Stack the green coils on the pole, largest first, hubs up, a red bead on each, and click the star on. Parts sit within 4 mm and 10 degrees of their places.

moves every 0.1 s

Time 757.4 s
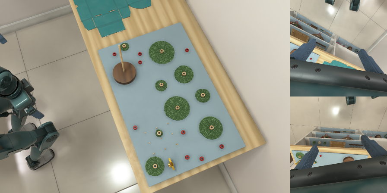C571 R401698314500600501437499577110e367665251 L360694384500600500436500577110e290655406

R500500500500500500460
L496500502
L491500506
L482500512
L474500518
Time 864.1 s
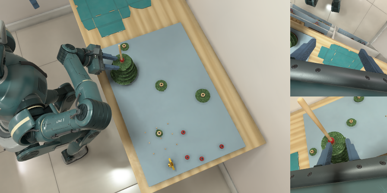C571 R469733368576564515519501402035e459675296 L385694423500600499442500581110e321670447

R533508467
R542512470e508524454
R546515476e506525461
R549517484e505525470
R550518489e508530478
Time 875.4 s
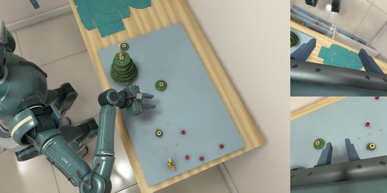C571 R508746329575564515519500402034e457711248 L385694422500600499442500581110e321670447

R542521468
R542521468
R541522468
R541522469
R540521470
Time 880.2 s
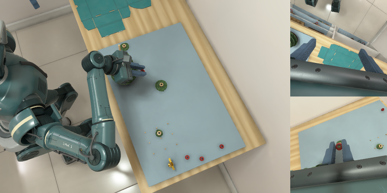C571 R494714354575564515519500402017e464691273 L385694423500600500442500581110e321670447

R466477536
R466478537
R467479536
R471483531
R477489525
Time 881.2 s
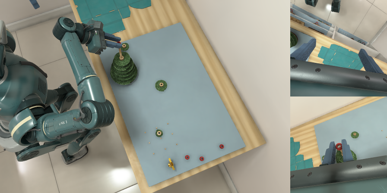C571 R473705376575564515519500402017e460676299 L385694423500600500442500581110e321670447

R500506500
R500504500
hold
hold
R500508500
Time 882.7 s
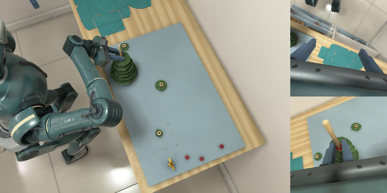C571 R474729376576564515519500402017e466684302 L385694423500600499442500581110e321670447

hold
R500500500
hold
hold
R494497499
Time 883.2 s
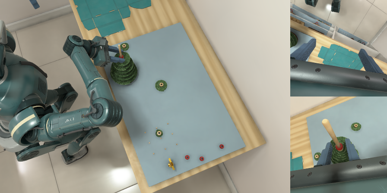C571 R474730376576564514519500402034e466684302 L385694423500600500442500581110e321670447

R488495497
R485492491500499500500
R487491485500498500500
R494494480500497500500
R503497478500496500500
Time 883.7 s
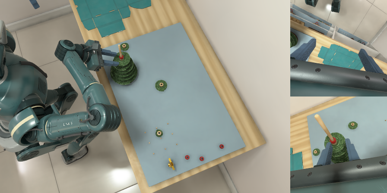C571 R468726369575564517522500403034e465683298 L385694423500600499442500581110e321670447

R517503477500495501500
R529508477500493501500
R539514478500493500500e503528450
R544518481500493499500e500530453
R546520485500494500500e498530460
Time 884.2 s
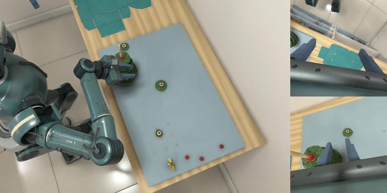C571 R486732358572564526534500406034e467695274 L385694423500600499442500581110e321670447

R546522488500494500500e497529468
R546525491500494500500e497526476
R544528494500495500500e499523485
R541533500500496500500e502518494
R537537505500497499500e505514503
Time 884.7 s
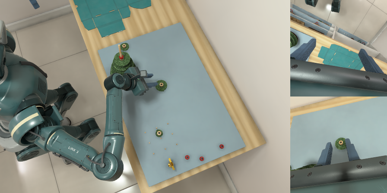C571 R509747356569565532542500409034e466707263 L385694422500600500442500581110e321670447

R530539511500498499500e508510510
R522538514
R514530514
R508520510
R503509505
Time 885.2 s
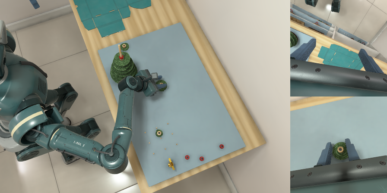C571 R518763361570564533543499410034e470712270 L385694423500600500442500581110e321670447

hold
hold
hold
R500507500500499500494
R499514500
R499517500
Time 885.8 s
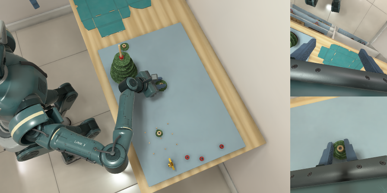C571 R518766361569564533544499410028e471714270 L385694423500600500442500581110e321670447

R499514500
R500510500
R501506500
hold
R500501500
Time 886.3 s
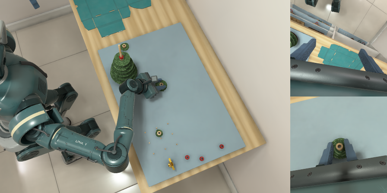C571 R518770361569564533544499410028e471716271 L385694423500600499442500581110e321670447

R500500500500500500472
R500500500
hold
hold
hold
hold
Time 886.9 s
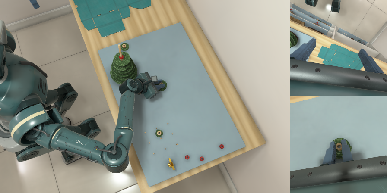C571 R518770361569564533544499410016e471716271 L385694423500600500442500581110e321670447

R500492500
R500481499e498491498
R501465498e495484493
R502454496
R501447495500501501500
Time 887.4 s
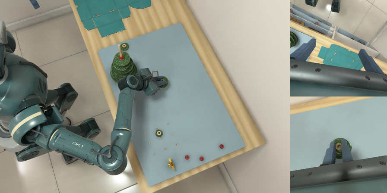C571 R518755360569564534544500410016e469711269 L385694423500600499442500581110e321670447

R497444494
R490444497500503500500e494479498
R483446501500504499500e495475504
R476448506500505500500
R473451508500506500500
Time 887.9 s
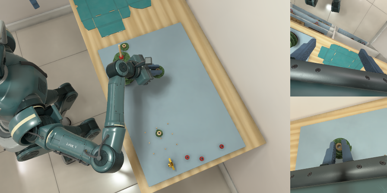C571 R510726360571564530538501408016e467700269 L385694423500600500442500581110e321670447

R470453510500506500500
R468456512500506500500
R464459514500506500500
R461462516500507500500e490466530
R458468519500507500500e487465533
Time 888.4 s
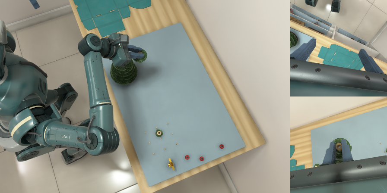C571 R491704367574564521527501404016e464685281 L385694423500600500442500581110e321670447

R456475521500507500500
R458486521500506500500
R464495518500505500500
R477504512
R490509506500501500500
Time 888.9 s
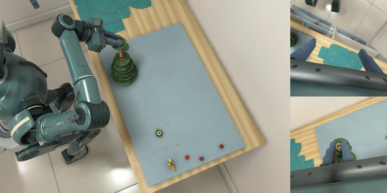C571 R473700376575564515519501402016e458673297 L385694423500600500442500581110e321670447

R498511502
R500510501
R500508500
R500506499
R500504500
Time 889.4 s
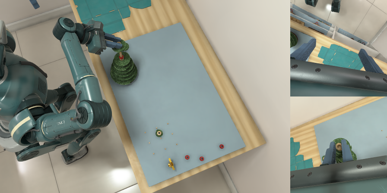C571 R473704376575564515519500402016e459674298 L385694423500600500442500581110e321670447

hold
hold
hold
R500507500
R500515500
R501528500e505506501
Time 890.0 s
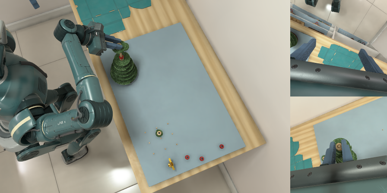C571 R473708376575564515519500402016e460675299 L385694423500600500442500581110e321670447

R500537500
R500536499
R500529500
R500519500
R500512500
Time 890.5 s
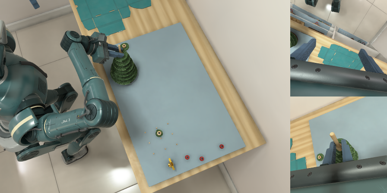C571 R474723376576564515519500402016e463680300 L385694423500600500442500581110e321670447

R500507500
R500504500500500501518
hold
hold
R500500500
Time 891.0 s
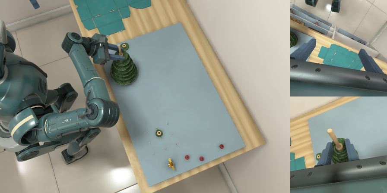C571 R474725376575564515519500402034e464681301 L385694423500600499442500581110e321670447

hold
hold
R493497499
R486494496
R483492491
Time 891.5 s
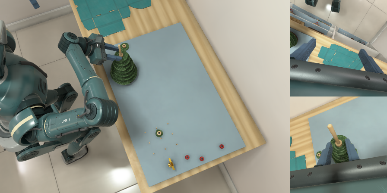C571 R470724375575564515519501402034e463680301 L385694423500600499442500581110e321670447

R486493484
R496496473499500502500e499499474
R507500464499500503500e502507459
R519505457499500503500e504518447
R527509454499500504500e503527441
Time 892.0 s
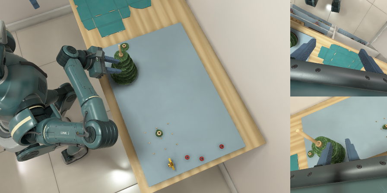C571 R472724358573567514519500402034e463682285 L385694423500600499442500581110e321670447

R532511454499500504500e500533440
R534511456499500504500e496536443
R535513457499500504500e491538448
R535514458499500504500
R536514458499500503500
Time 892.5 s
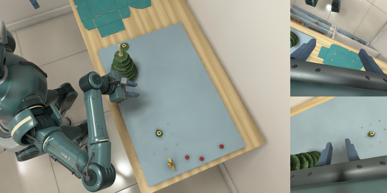C571 R490730335567573514520501402034e460701256 L385694423500600499442500581110e321670447

R536515459499501503500
R536516459499501504500
R536518460499500505500
R536519461499500505500
R535521461498500505500
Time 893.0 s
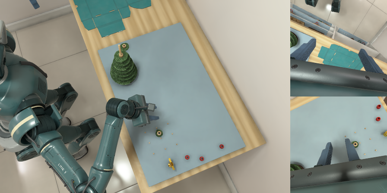C571 R509740314560579513520501402034e451718241 L385694422500600499442500581110e321670447

R535522462498500506500
R535524463499500506500
R534525463499501506500
R533526463498501506500
R533525463498500506500
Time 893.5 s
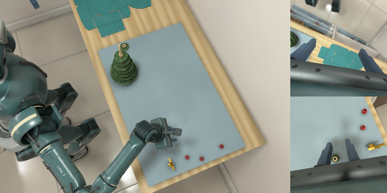C571 R527753295551586510519501402034e447723237 L385694423500600499442500581110e321670447

R533525463499500506500
R532524463499500505500
R530522465499500504500
R523516473499500503500
R515510483499500502500
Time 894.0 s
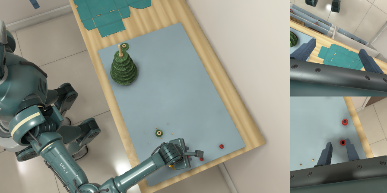C571 R541763279544589510519501402034e450722240 L385694422500600500442500581110e321670447

R507505492
hold
hold
hold
hold
R500505501500500500494
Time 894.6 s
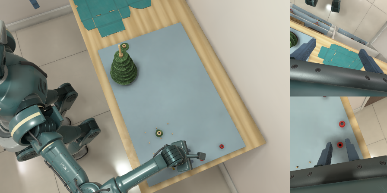C571 R543765277543590509519501402034e451721241 L385694423500600500442500581110e321670447

R500510501
R500515500
R500515500
R500513500
R500509500
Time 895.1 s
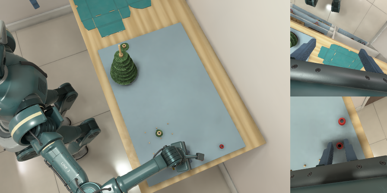C571 R543772277543590509519501402028e451722241 L385694423500600500442500581110e321670447

R500505500
R500503500
hold
hold
R500500500500500500472
hold
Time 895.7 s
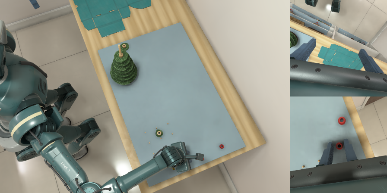C571 R543773277543590509519501402026e451722241 L385694423500600500442500581110e321670447

hold
hold
hold
hold
R499495501
R497488504
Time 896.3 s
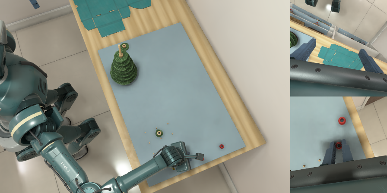C571 R543771277543590509519501402017e451722241 L385694423500600500442500581110e321670447

R489481514
R481476525
R475472532
R472471536
R471470538
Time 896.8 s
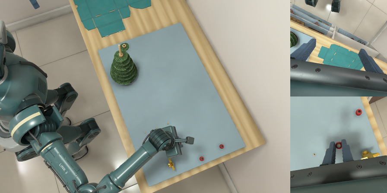C571 R531758292543590509519500402017e450722240 L385694423500600500442500581110e321670447

R471470539500500501500
R470470540
R470470540
R472470539e512484514
R472470539e513480517
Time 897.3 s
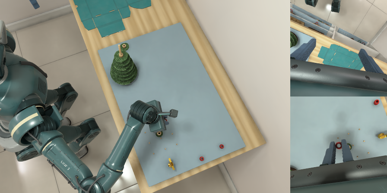C571 R516742312543590509519500402017e455716245 L385694422500600500442500581110e321670447

R472468539e514478520
R472468539e514477523
R473469539
R474470540
R473470541
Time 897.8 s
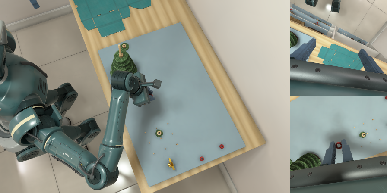C571 R502725333543590508519500402017e462704258 L385694423500600500442500581110e321670447

R473471541
R472472541e506470536
R472473542e503469538
R472475543
R472477544
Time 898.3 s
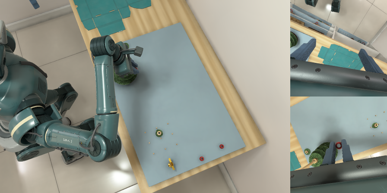C571 R487711355543590508519500402017e465689277 L385694423500600500442500581110e321670447

R471478544
R471479544e487469540
R474483540e484471536
R479488533e487480531
R487498521
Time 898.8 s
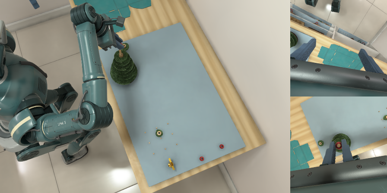C571 R473702375543590508519500402017e460676298 L385694423500600500442500581110e321670447

R494504510
R499508502
R500509500
R500508500
R500507500
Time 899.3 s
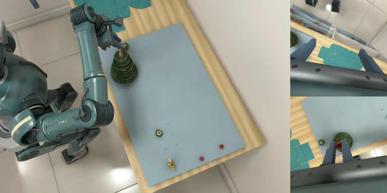C571 R473706376543590509519500402017e460676300 L385694423500600500442500581110e321670447

hold
hold
hold
R500506500
R500513500
R500524500
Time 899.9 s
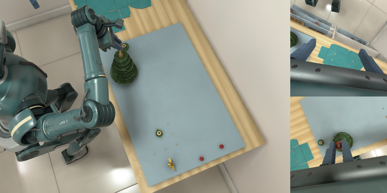C571 R473709376543590509519500402017e461677299 L385694423500600499442500581110e321670447

R500530500
R500529500
R500522500
R500515500
R500510500
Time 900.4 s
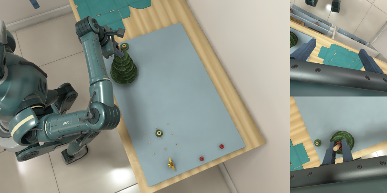C571 R473722376543590508519500402017e464682299 L385694423500600499442500581110e321670447

R500506500
R500504500500500500518
hold
hold
hold
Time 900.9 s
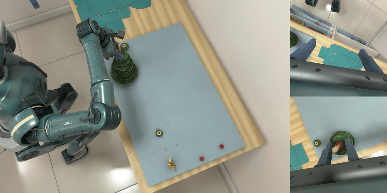C571 R473724376543590509519500402035e465683299 L385694423500600500442500581110e321670447

hold
hold
R494497499
R487495499500500499500
R480496504501500497500
R476500512501501494500
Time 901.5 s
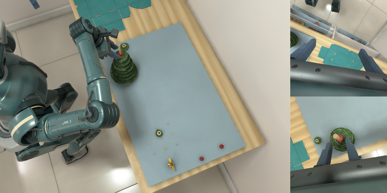C571 R467723377545589509519500402035e464681300 L385694422500600500442500581110e321670447

R476507523502501491500e488486529
R479514531502501489500
R487523535502500489500
R497530536502500489500
R507537535502499490500
